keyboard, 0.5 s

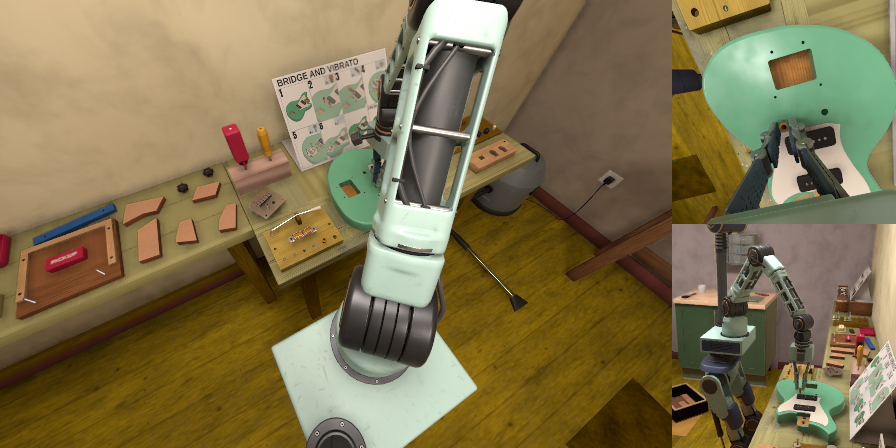R 131 604 569, 0 100 0, -48 0 88, 15. Base. Camera 668, 0 83 55, 100 0 0

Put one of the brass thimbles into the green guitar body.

> f12 x14
